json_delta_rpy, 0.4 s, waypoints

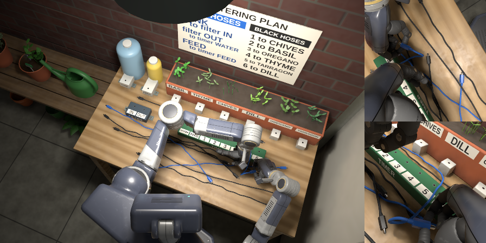R 495 -90 916, -20 26 -94, 77 64 1, 1, tips 17 35 106, 18 57 108, 6 45 63, -10 42 56, -22 42 51. L 436 30 1055, -26 64 -73, -27 68 69, 90, tips 15 6 124, 24 -97 126, 6 -101 125, -10 -40 67, -22 -39 60. Base. Camera -24 -114 2372, 33 27 -91, 61 -79 -2

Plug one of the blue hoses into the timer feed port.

{"right": {"position": {"x": -1.1, "y": 3.4, "z": 4.8}, "rotation": {"roll": 4.7, "pitch": 1.8, "yaw": -6.0}, "grip": 0.00, "thumb": {"thumb_x": 2.0, "thumb_y": 6.0, "thumb_z": -2.0}, "index": {"index_x": 1.1, "index_y": -6.7, "index_z": -3.4}, "middle": {"middle_x": 0.0, "middle_y": 0.1, "middle_z": 0.1}, "ring": {"ring_x": 0.0, "ring_y": 1.0, "ring_z": -1.0}, "little": {"little_x": 0.6, "little_y": -0.8, "little_z": 0.7}}, "left": {"position": {"x": 7.3, "y": -3.9, "z": -5.5}, "rotation": {"roll": -11.3, "pitch": 1.8, "yaw": 10.6}, "grip": 0.64, "thumb": {"thumb_x": 0.3, "thumb_y": -9.4, "thumb_z": 0.2}, "index": {"index_x": -0.1, "index_y": 20.6, "index_z": -0.5}, "middle": {"middle_x": 0.0, "middle_y": 20.0, "middle_z": 0.0}, "ring": {"ring_x": -0.1, "ring_y": -0.2, "ring_z": -0.5}, "little": {"little_x": 0.2, "little_y": 0.0, "little_z": -0.3}}, "base": {"forward": -0.1, "left": -0.2, "turn_left": 0.0}}
